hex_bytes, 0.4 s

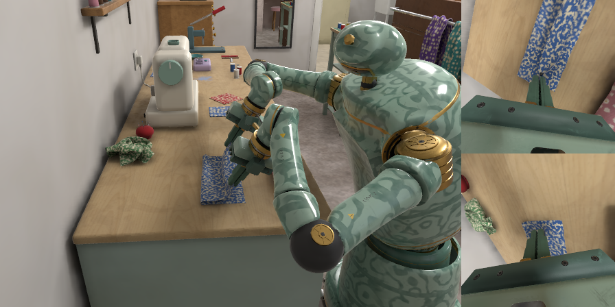R -4 498 1044, -51 86 1, 86 51 -1, 2. L 9 494 818, -49 84 22, 87 46 19, 2. Base. Camera 686, 0 46 89, 100 0 0

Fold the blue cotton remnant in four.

7FF8DA87D84E7F97F4FFF7BA8EA87584480F80CFFF800800800
